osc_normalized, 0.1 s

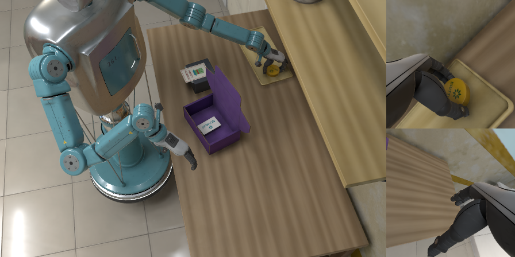R 493 -212 265, 0 0 -100, 100 0 0, 96, tips 15 -12 123, 21 106 124, 4 106 125. L 573 491 20, 0 0 -100, -79 -62 0, 59, tips 15 -4 125, 21 -77 126, 4 -79 125. Base. Camera 902 -762 1543, -28 45 -85, 87 48 -3

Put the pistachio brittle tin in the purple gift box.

[0.000, 0.000, 0.000, 0.000, 0.000, 0.000, -1.00, 0.000, 0.000, 0.000, 0.000, 0.000, 0.000, 0.000, 0.000, 0.000, 0.000, 0.000, 0.026, 0.000, 0.000, 0.000, 0.13, -0.001, -0.024, 0.000, 0.000, 0.011, 0.000, 0.000, 0.008, 0.000, 0.000, 0.000, 0.000]
